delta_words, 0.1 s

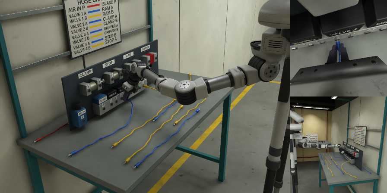R -142 704 1570, -39 89 26, 56 1 83, 12. Base. Camera 769, -2 41 91, 100 4 0

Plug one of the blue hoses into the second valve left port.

R left 10 down 1 away 7 tipaway 0 close 12 B500500500
